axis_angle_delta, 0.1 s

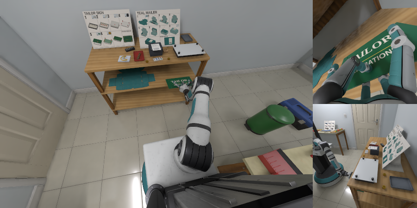R 799 -271 534, 98 -3 -19, -19 1 -98, 40, tips 0 17 124, 86 -28 146, 15 29 157, -15 31 157, -86 -27 146. Base. Head -11 55. Camera 13 171 1363, 56 -11 -82, -20 -98 0

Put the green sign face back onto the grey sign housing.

position: -0.2 0.0 0.5; rotation: -0.05 -1.00 -0.01 3.0; gripper: 2.7; thumb: 0.0 1.6 -2.6; index: -0.1 0.0 0.1; middle: -0.5 -1.2 -0.2; ring: 0.5 -1.1 -0.2; little: 0.1 0.0 0.1
base: 0.0 0.0 0.0
